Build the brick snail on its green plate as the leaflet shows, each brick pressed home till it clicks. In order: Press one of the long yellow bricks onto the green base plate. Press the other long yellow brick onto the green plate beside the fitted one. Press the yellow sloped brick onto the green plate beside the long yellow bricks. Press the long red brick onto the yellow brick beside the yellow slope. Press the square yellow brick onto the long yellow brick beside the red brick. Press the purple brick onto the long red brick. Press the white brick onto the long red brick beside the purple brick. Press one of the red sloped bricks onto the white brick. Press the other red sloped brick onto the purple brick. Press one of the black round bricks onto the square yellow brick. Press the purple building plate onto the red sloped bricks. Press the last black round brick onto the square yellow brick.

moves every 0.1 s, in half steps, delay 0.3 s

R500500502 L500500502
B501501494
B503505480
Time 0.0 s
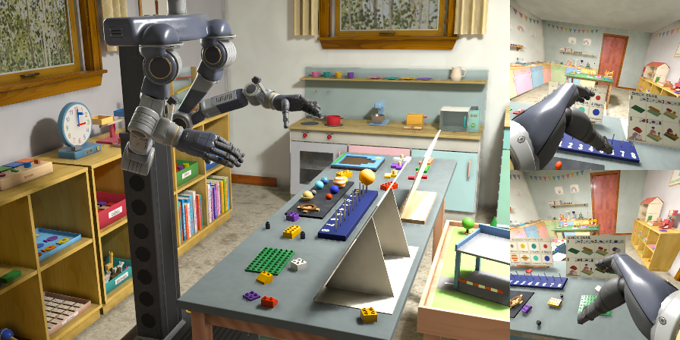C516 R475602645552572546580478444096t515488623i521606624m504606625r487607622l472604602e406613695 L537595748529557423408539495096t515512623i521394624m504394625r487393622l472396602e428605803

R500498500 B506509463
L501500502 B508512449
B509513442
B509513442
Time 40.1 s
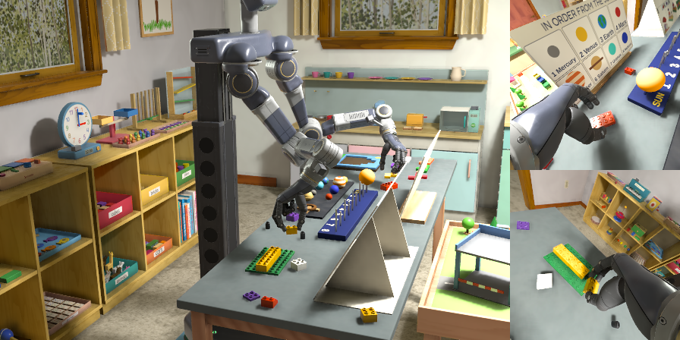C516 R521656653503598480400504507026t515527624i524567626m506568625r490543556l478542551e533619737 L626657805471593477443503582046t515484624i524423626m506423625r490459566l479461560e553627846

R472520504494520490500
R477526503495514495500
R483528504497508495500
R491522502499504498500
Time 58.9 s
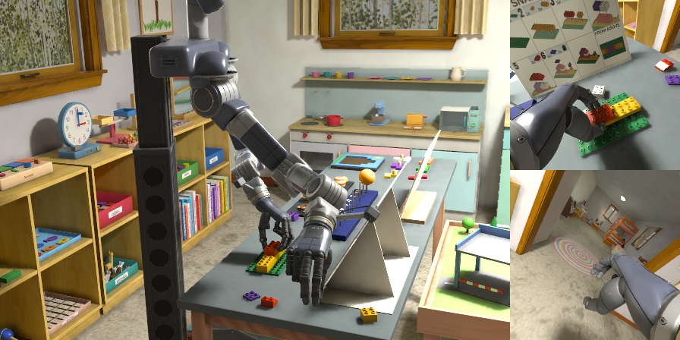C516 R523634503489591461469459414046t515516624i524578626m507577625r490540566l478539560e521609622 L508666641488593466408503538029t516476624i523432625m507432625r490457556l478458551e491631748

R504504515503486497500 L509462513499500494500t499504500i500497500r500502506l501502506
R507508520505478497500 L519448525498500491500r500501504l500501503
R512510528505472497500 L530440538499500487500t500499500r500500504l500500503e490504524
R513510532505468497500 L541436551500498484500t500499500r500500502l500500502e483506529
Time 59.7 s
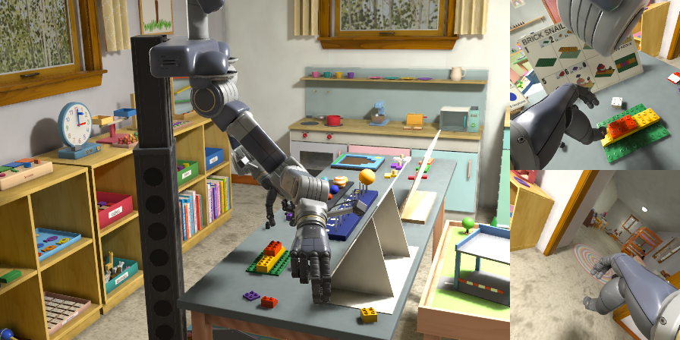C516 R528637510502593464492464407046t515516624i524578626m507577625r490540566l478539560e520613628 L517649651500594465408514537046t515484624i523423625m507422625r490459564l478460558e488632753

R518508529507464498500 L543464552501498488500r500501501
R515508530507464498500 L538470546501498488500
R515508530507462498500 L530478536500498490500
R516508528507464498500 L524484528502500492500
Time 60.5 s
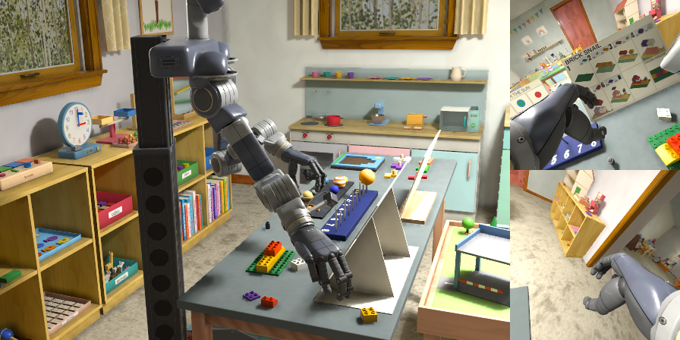C516 R536642523521596480542473414046t515516624i524578626m507577625r490540566l478539560e509621629 L536634671517592465412530537046t515484624i523423625m507422625r490460566l479461559e471635758

R518506529506464501500 L498500501
R518508529506464501500
R518506529508464502500
R520506529508466502500
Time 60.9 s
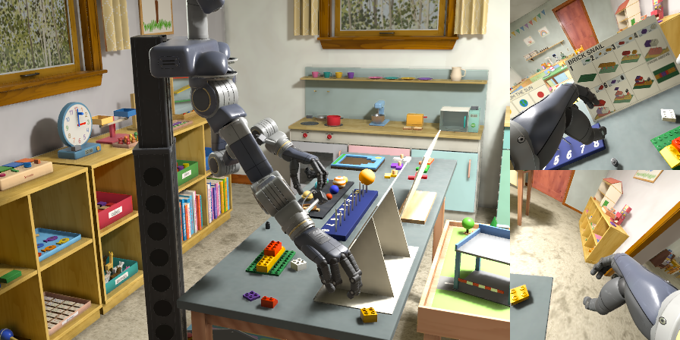C516 R541644530523597492565479427046t515516624i524578626m507577625r490540566l478539560e507621625 L537634672518592465412531536046t515484624i523423625m507422625r490460566l479461559e469635758

R519508531507466504500
R517508531505464503500
R519508531505464503500
R519510531507466506500e509482480
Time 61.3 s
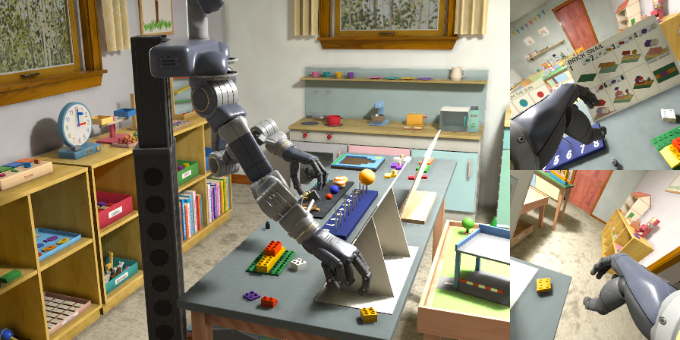C516 R545646536522597504583483447046t515516624i524578626m507577625r490540566l478539560e507619620 L537634672518592465412531536046t515484624i523423625m507422625r490460566l479461559e469635758

R521510532505464505500
R521510534505464505500
R521510534504466507500
R521512534504468507500
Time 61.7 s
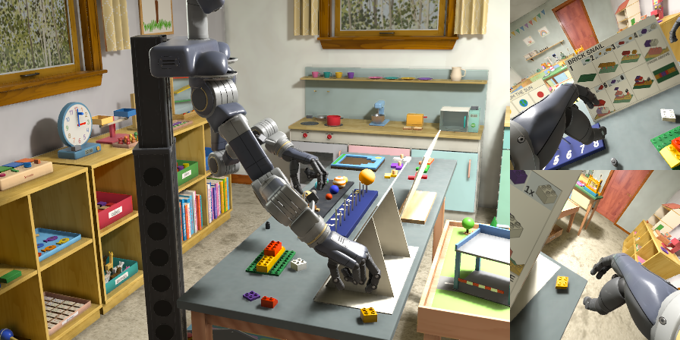C516 R550649543516598513595489471046t515516624i524578626m507577625r490540566l478539560e508616616 L537634672518592465412531536046t515484624i523423625m507422625r490460566l479461559e469635758

R519514531503474505500
R518516527503478505500
R515518524503482505500
R511520521501486504500
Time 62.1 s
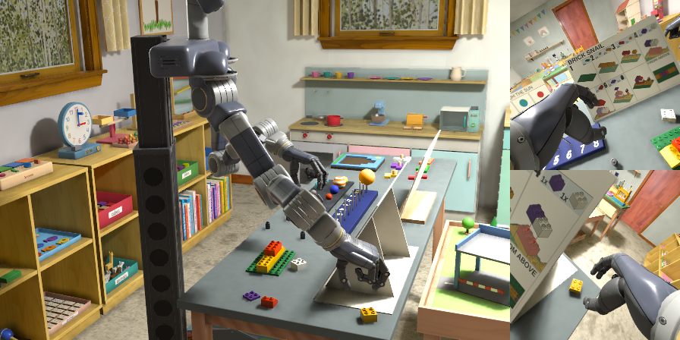C516 R554652551507598520600494496046t515516624i524578626m507577625r490540566l478539560e509613612 L537634672518592465412531536046t515484624i523423625m507422625r490460566l479461559e468635758

R507516514
R502510507500498500500
R499506504
hold
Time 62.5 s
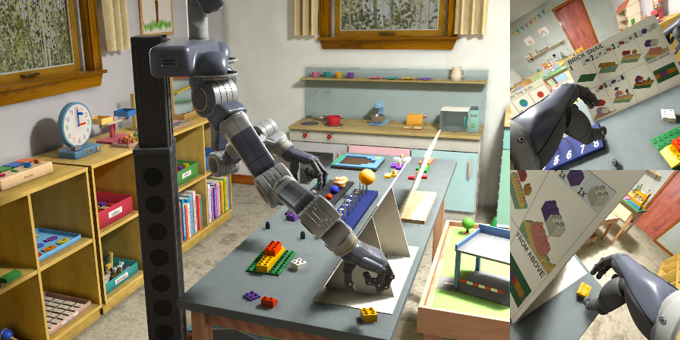C516 R558656556500598521600498509046t515516624i524578626m507577625r490540566l478539560e509612611 L537634672518592465412531536046t515484624i523423625m507422625r490460566l479461559e468635758

hold
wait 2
R500504502t500503500i499498500
R502514500t500508499i499495499m500497499r500500498l501500499
R504526501t500503500i500498500m500499500r500500499l501500500
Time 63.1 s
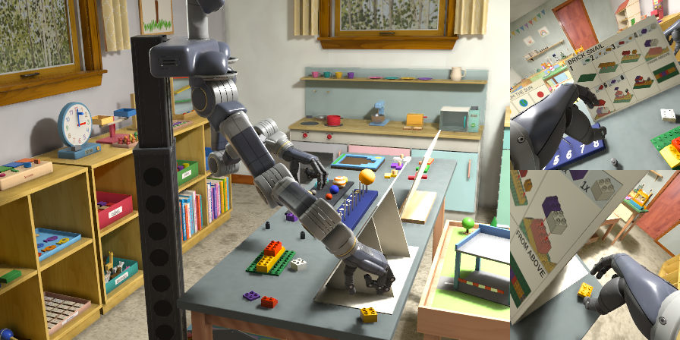C516 R558658556500598522600497509046t515516624i524578626m507577625r490540566l478539560e509612611 L537634672518592465412531536046t515484624i523423625m507422625r490460566l479461559e468635758

R506536501t500499501r500500501
R504540501500502500500t500497501r500500501
R502538500t500498500i500501500
R501530502
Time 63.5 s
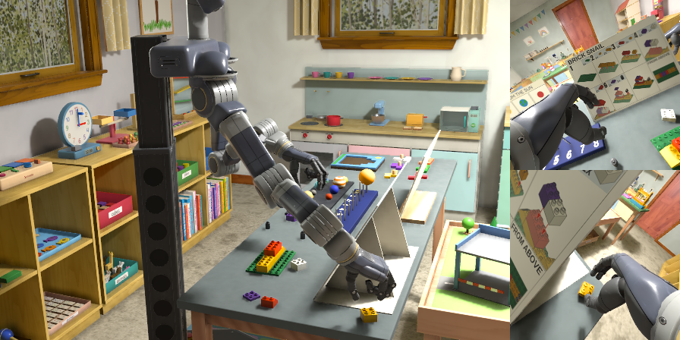C516 R559661556500598522600498509039t515521624i524574625m507575624r490540565l479539559e509612611 L537634672518592465412531536046t515484624i523423625m507422625r490460566l479461559e468635758

R500522502t500505500i500495500m500497501
R498514501t500507500m500490501
R498508501t500505500i500494500m500490500
Rt500505500i500494500m500494500
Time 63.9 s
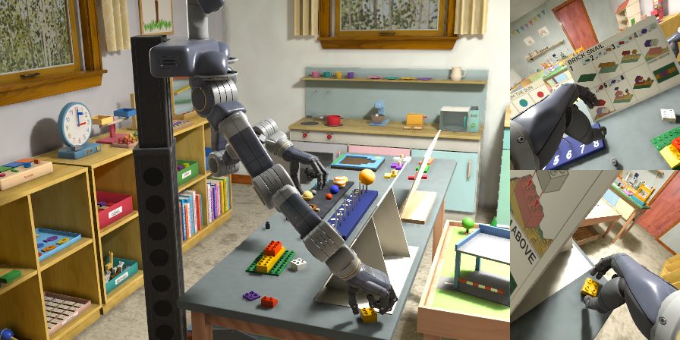C516 R560671556500598522600498508043t515518624i524576626m507576625r490540566l479539560e508612610 L537634672518592465412531536046t515484624i523423625m507422625r490460566l479461559e468635758

Rt500500499i500499500
Rt501515496i499493498m499492497r500500499l500500499
Rt503529490i498487496m499486494r500500497l500500497
Rt503535487i498484495m499483492
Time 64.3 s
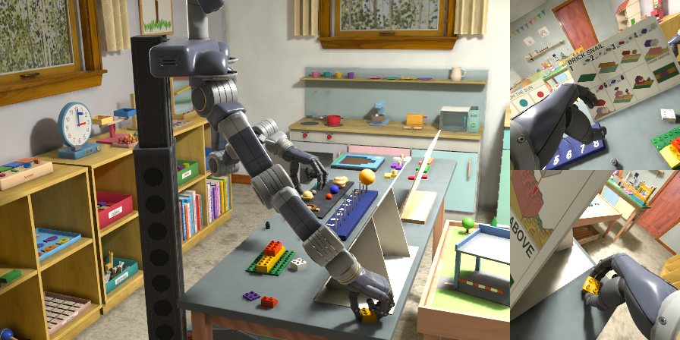C516 R560672556501598522600498508029t515524625i524568626m507568626r490540566l479539560e507612609 L537634672518592465412531536046t515484624i523423625m507422625r490460566l479461559e468635758

Rt503533488r500500497l501500497
Rt503532488i498484495m499483493r500500497l501501497
Rt502529489i498485495m499484493
Rt502526491i498487496m500486494r500500497l500500498
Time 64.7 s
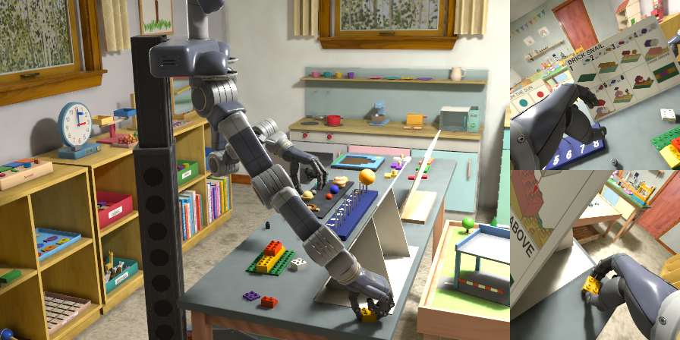C516 R560672556501598522600498508026t515526624i524567625m506567625r490540563l479539557e507612609 L537634672518592465412531536046t515484624i523423625m507422625r490460566l479461559e468635758

Rt502523493i499488497m500487495l500500498
Rt501521494i499489497m500488496r500501497l500500498
Rt501519494i499491497m499489496l500501498
Rt501517496i499492498m500491497
R498488501t501516496i499493498r499501499l500501499
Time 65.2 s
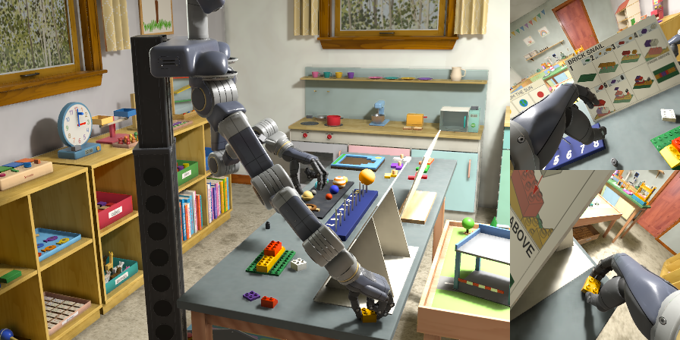C516 R560672556501598522600498508026t515526624i524567625m506567625r490540559l479540553e507612609 L537634672518592465412531536046t515484624i523423625m507422625r490460566l479461559e468635758

R495476503t501519495i499491498m500490496l500501499
R485458503500502500500t501520494r500501499
R470442503498506500500m499489496r500501499
R447438508495512497500r500502499
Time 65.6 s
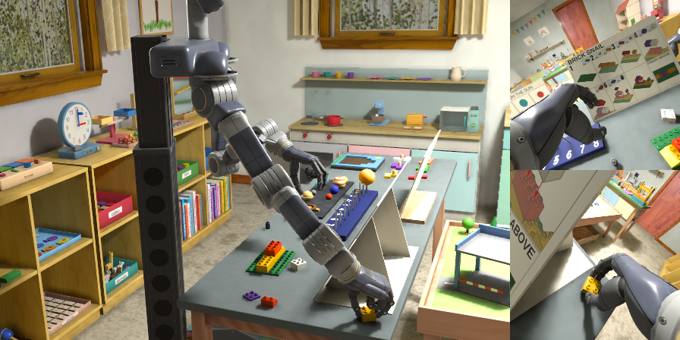C516 R560671556501598522600498508027t515525624i524567625m507567625r490541557l478541552e507612609 L537634672518592465412531536046t515484624i523423625m507422625r490460566l479461559e468635758

R422444516493516494500
R405458527492516490500t501521494i499490498e470544555
R400474538494514484500
R408488556493508478500i499490497
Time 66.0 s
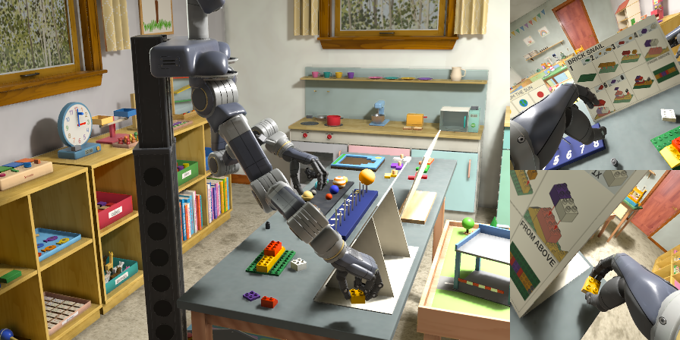C516 R551659557504598518600496502026t515525624i524567625m506567625r490543556l478542551e507616615 L537634672518592465412531536046t515484624i523423625m507422625r490460566l479461559e468635758

R423494574494500472500i499491497
R447494590497492468500t502519494
R472492600499488469500
R496490602502484474500
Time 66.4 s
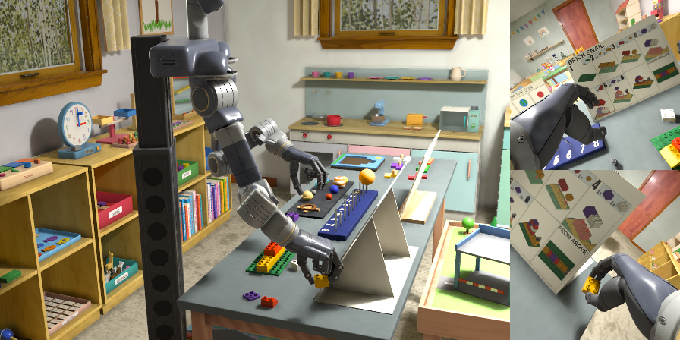C516 R532654566519598511598482494026t515525624i524567625m506567625r490543556l478542551e497627629 L537634672518592465412531536046t515484624i523423625m507422625r490460566l479461559e468635758

R515488600505480481500t502522494
R530488598507480487500
R539486596508482492500t502523493i498490497m500488495
R543482593507484498500
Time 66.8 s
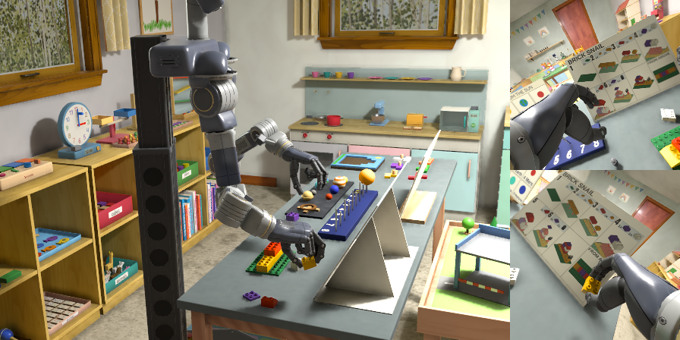C516 R528652588537592513592462504026t515525624i524567625m506566625r490543556l478542551e480634647 L537634672518592465412531536046t515484624i523423625m507422625r490460566l479461559e469635758

R546482591506486501500
R544482589505488505500
R541484584504490509500
R535488576504494509500
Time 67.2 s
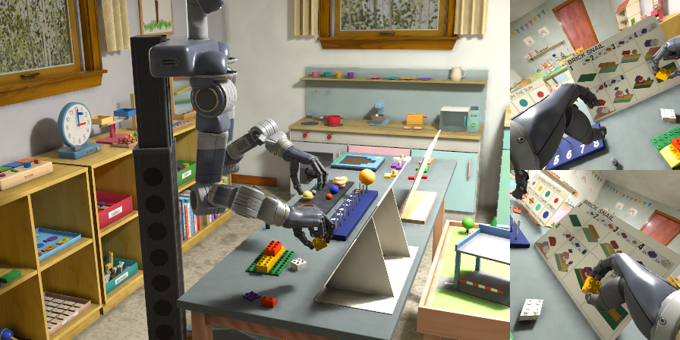C516 R538648609538590523590458514026t515526624i523567625m507566625r490543556l478542551e462634655 L537634672518592465412531536046t515484624i523423625m507422625r490460566l479461559e469635758

R525490566502496507500
R514494553501496504500
R506498543
R501500529
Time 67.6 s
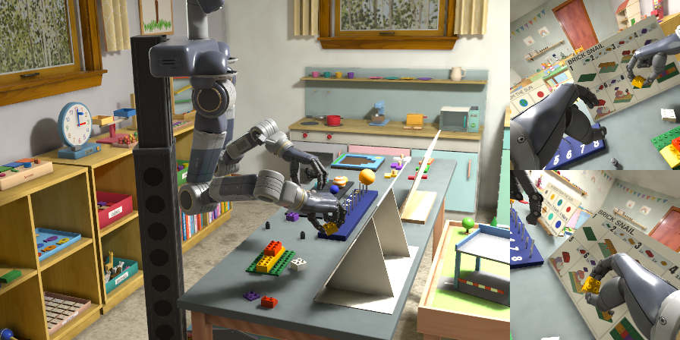C516 R546646625531591527591463519026t515525624i523567625m507566625r490543556l478542551e455633654 L537634672518592465412531536046t515484624i523423625m507422625r490460566l479461559e469635758

R500500518
hold
R497500503
hold
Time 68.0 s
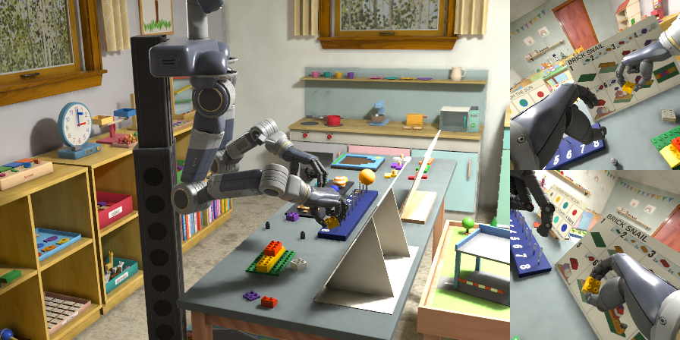C516 R548645635529592528592465520026t515525624i523567625m507566625r490543556l478542551e451632653 L537634672518592465412531536046t515484624i523423625m507422625r490460566l479461559e469635758

hold
R498498500 B500500499
B498501493
B494502482
B490504469
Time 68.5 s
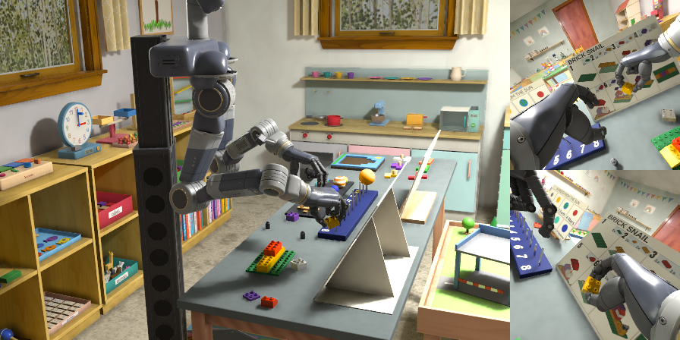C516 R548645636529591528592465520026t515525624i523567625m507566625r490543556l478542551e449632653 L537634672518592465412531536046t515484624i523423625m507422625r490460566l479461559e469635758

B486505457
B483506447
B480507438
B478508432
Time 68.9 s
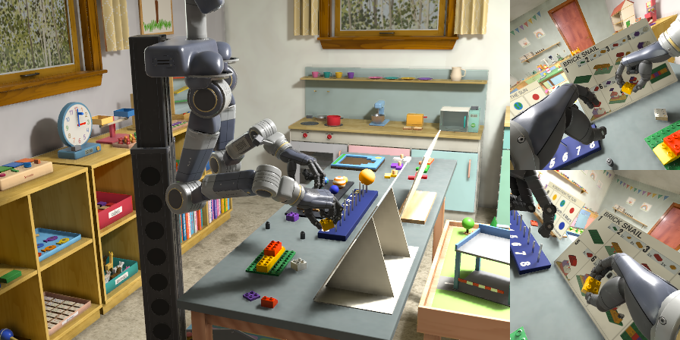C516 R543646631530592527593465515026t515525624i523567625m507566625r490543556l478542551e445632654 L533634669516592464414531540046t515484624i523423625m507422625r490460566l479461559e469635758

B477508428
B477509427
B477509428
R500498502500498500500 B478508431
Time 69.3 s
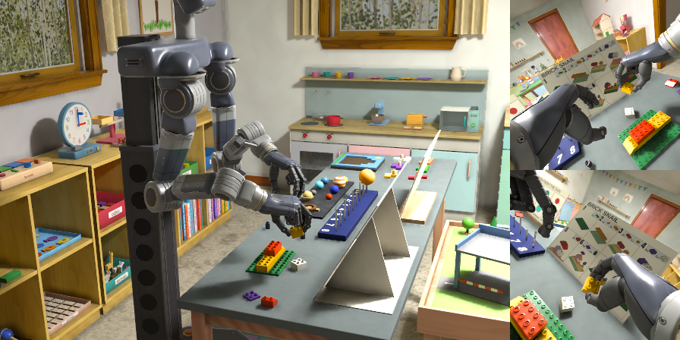C516 R519645618535591521594465498026t515525624i523567625m507566625r490543556l478542551e428632659 L517634657509592462423531556046t515484624i523423625m507422625r490460566l479461559e471635756

B480507436
R500500502 B483507444
B485506453
B489504464
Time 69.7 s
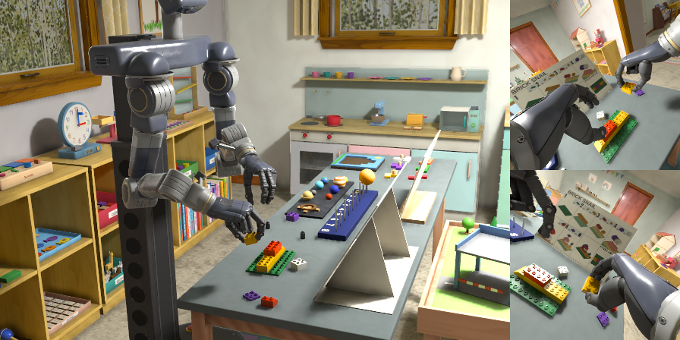C516 R489645609539591513591465477026t515525624i523567625m507566625r490543556l478542551e409632669 L496634647501592461437531571046t515484624i523423625m507422625r490460566l479461559e473635754

B493502477
B497501490
hold
Rt503522494i499491498m499488496
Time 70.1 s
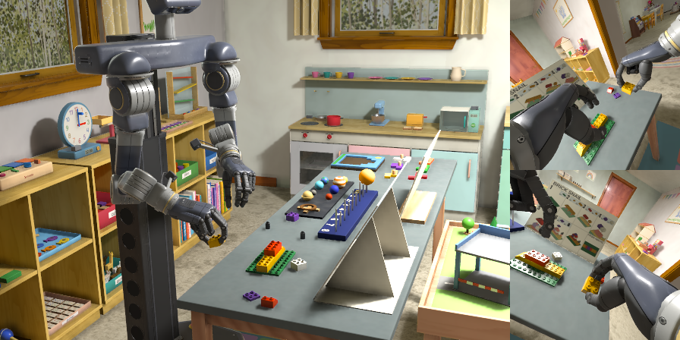C516 R468645607540591507586465464026t515525624i523567625m507566625r490543556l478542551e398632677 L480634643495592461448531580046t515484624i523423625m507422625r490460566l479461559e474635752

hold
hold
hold
R507502506t502520494m499489496 L504502509500498500500
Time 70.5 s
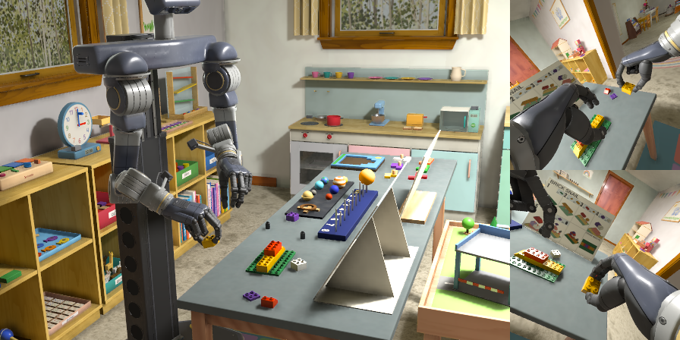C516 R466645606540591506586465463026t515525624i523567625m507566625r490543556l478542551e397632679 L479634642494592461450531581046t515484624i523423625m507422625r490460566l479461559e474635752

R516508510504498501500 L512506519501498502500
R531514516508496502500t501518495i499492498m499490496 L523514532503494503500
R548518522510494502500 L535522543505490505500
R567518530512492503500 L551528553504488507500
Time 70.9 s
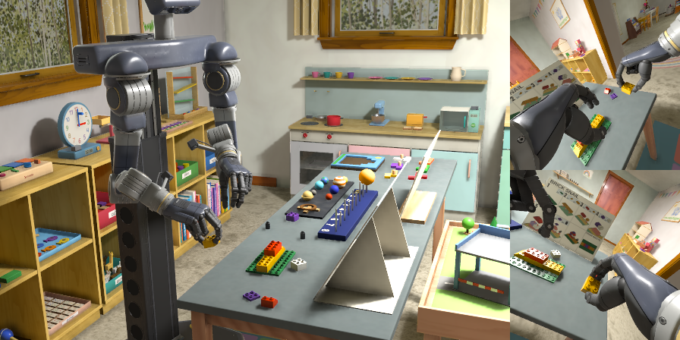C516 R467646607540591506586465463026t516526624i523567625m507566626r490543556l478542551e397632679 L479634643494592461449531581046t515484624i523423625m507422625r490460566l479461559e472635753

R580520536514490503500 L563534563506486508500
R582520536514490503500 L564534569506484510500
R576520533513492505500 L562532575506484510500
R563524528512494503500 L557530580506484508500
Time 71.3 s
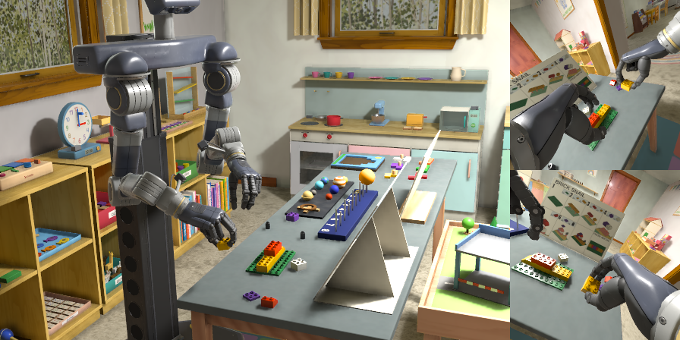C516 R477650612538591515588470464026t516526624i523568625m506566625r490543556l478542551e399633675 L487639652492593463443526578046t515484624i523422625m507422625r490460566l479461559e454632758

R548528524510496502500 L552526584506486508500
R531530516506498501500 L549524588506488508500
R517530508502498500500t500518495 L546522589504488507500
R505524505 L542522590504488507500
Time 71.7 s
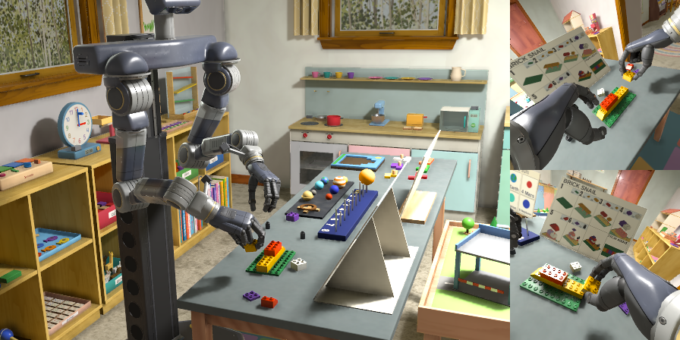C516 R494655619533590527591476467026t516526624i523568625m506566625r490543556l478542551e405634668 L501646668490594467432518571046t515484624i523422625m507422625r490460566l479461559e441628761

R501514502 L540522592504490507500e482494479
R500508502 L540522592502490507500
R498506500 L537522593502490507500
L532522590503492505500
